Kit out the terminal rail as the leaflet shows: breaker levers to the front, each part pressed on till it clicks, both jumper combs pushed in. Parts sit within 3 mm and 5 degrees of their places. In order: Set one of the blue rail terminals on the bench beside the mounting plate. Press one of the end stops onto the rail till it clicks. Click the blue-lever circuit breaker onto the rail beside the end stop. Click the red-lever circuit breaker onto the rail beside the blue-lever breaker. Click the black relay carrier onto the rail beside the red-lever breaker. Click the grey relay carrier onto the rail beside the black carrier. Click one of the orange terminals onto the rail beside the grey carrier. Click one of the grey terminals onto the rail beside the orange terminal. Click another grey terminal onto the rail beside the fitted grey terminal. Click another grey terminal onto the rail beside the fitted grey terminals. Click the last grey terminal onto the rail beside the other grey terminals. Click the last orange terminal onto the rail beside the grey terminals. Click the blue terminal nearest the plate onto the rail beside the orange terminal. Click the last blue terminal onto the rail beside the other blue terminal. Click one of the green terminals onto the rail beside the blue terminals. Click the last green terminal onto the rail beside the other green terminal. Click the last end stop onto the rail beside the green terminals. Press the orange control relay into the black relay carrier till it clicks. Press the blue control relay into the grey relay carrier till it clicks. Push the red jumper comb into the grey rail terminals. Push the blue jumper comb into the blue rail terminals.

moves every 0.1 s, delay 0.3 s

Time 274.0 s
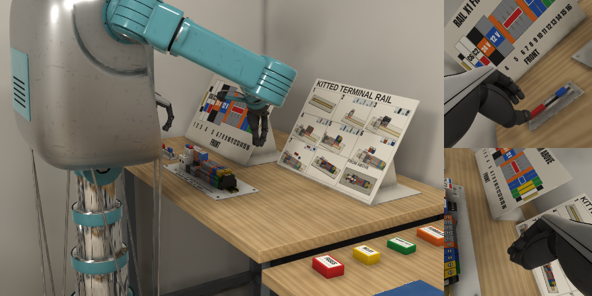C516 R526614666500600500535500594000t512541623i522548625m504550626e527555571 L450626749500600500413500451022t515472624i521435625m504434625e360560722

L500519500t500499500i499500500
Rt500502500 L500511500t501494498i500503499m500502499
L500505500t500497500i500504500m500504500
Lt500498501
Lm500503501
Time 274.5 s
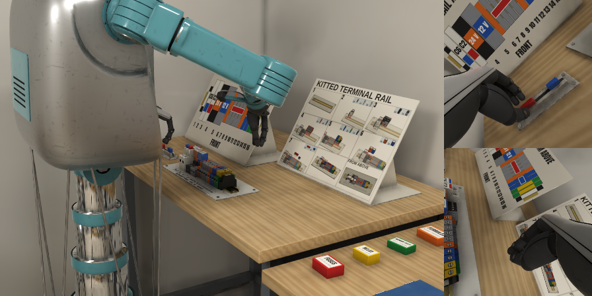C516 R526614666500600500535500594000t512541622i522547625m504550626e527555571 L450637749500600501413500451016t515468624i521437625m504437625e363566719

Lt499498500i500504500m500504500
Lt500495500i500504500m500505500
Lt500495500i500504500m500505500
Lt500498500i500501500m500501500
Lt501491496i500505498m500502498
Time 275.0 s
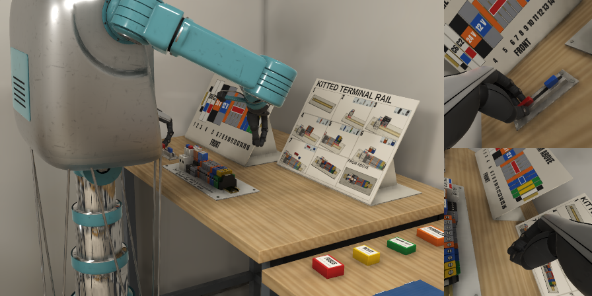C516 R526614666500600500535500594000t512541623i522548625m504550626e527555571 L450637749500600501413500451007t515464624i521442625m504442625e363566719

Lt502484493i499509496m500504497
Lt502482492i499511495m500506496
Lm500506497
Lt501483494i499511496
hold
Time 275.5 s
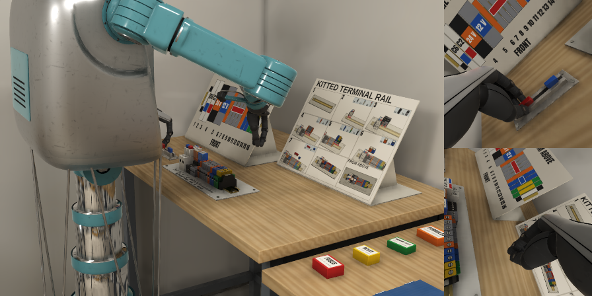C516 R526614666500600500535500594000t512541623i522548625m504550626e527555571 L450637749500600501413500451004t515462624i521443625m504443625e363566719

L500494500
L500483500
L504470493
L511459480
L520459466
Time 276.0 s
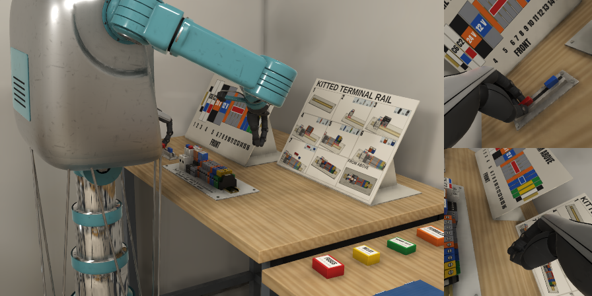C516 R526614666500600500535500594000t512541623i522548625m504550626e527555571 L450634749500600501413500451004t515462624i520443625m504443625e362564720

L527467453
L532476445
L534483442
L534489441499500500500
L534494440
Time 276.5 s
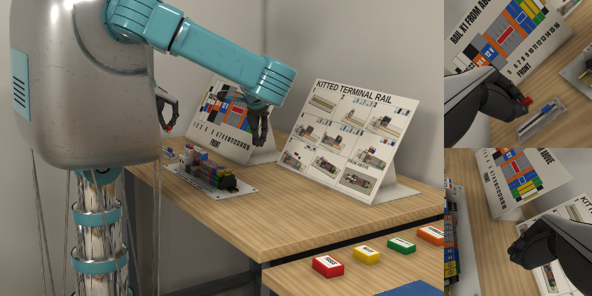C516 R526614666500600500535500594000t512541623i522548625m504550626e527555571 L462615729500600501413500451004t515462624i520443625m504443625e367570718

L534498440
L535501440
L534506441
L533511442e542517463
L528516449e533511467
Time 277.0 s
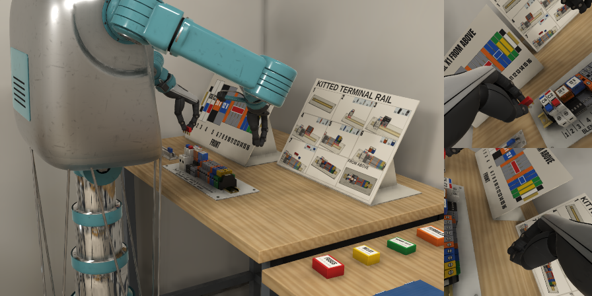C516 R526614666500600500535500594000t512541623i522548625m504550626e527555571 L478612700500600500413500451004t515462624i520443625m504443625e392589703

L522519462e521506474
L513518477e510503483
L506515489e502501492
L502510496e499500498
L500504499500499500500
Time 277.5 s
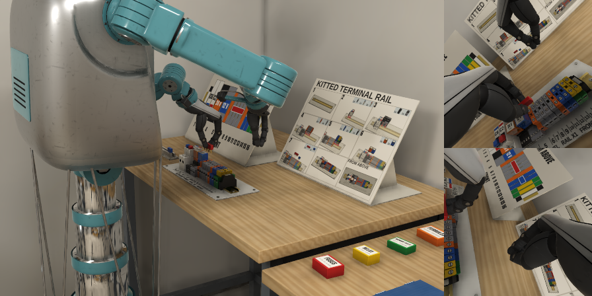C516 R526614666500600500535500594000t512541623i522548625m504550626e527555571 L493620674500600500413500451003t515462624i520443625m504443625e408594687

hold
hold
L499500501499501499500
L499502501499504498500
L499505501499507496500
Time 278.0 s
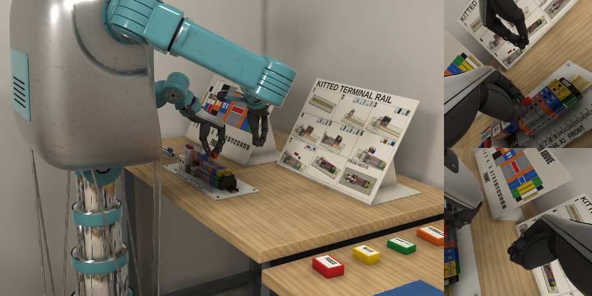C516 R526614666500600500535500594000t512541623i522548625m504550626e527555571 L494623672500600500413500450003t515462624i520443625m504443625e407594687

L499506501
L499506501500502499500
L500505500
L500505499
L500506500t500484494i500512495m501505498
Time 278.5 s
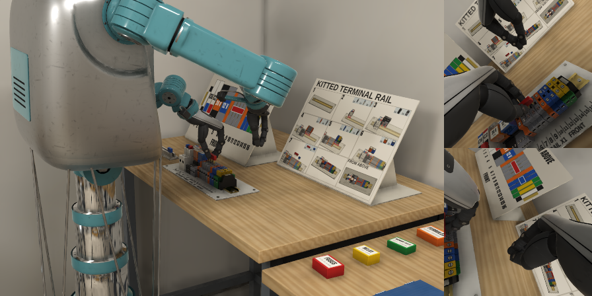C516 R526614666500600500535500594000t512541623i522548625m504550626e527555571 L494625672504600499410503456003t515462624i520443625m504443625e404594690

L500506500
L500506500
L499505500
hold
L499503501500500501500
